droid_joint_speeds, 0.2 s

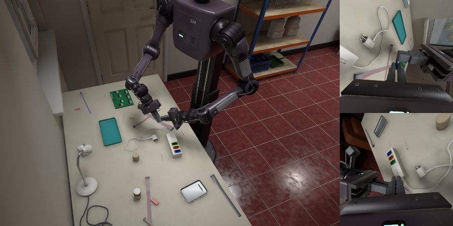R joints 12 13 -32 79 -72 -31 62, 361 44 162, -13 63 -77, 57 -59 -58, 2. L joints -23 22 -15 95 -44 -3 -100, 326 39 152, 36 -79 -49, 15 -47 87, 5. Torso joints 945. Base. Camera 987 795 1178, -49 -52 -70, -75 66 4

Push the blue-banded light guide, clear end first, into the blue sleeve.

[0.00, 0.00, 0.00, 0.00, 0.00, 0.00, 0.00, 0.86, 0.00, 0.00, 0.00, 0.00, 0.00, 0.00, 0.00, 1.00, 0.000, 0.000, 0.000, 0.00]
